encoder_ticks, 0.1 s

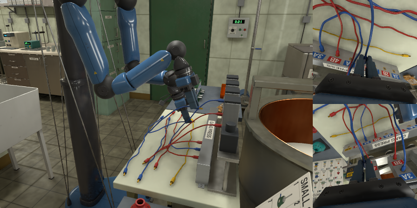R joints -16 9 116 -8 -104 20, 523 -122 254, 37 -4 -93, 13 99 1, 11. L joints -32 1 97 -15 -82 45, 471 44 105, 37 8 -93, -22 97 0, 11. Torso joints 801. Base. Camera 646 -945 584, -30 88 -37, 95 32 0
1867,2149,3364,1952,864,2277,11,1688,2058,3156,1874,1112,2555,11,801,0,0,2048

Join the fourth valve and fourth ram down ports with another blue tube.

1885,2196,3297,1978,890,2219,0,1718,2093,3065,1908,1195,2447,0,801,0,0,2048
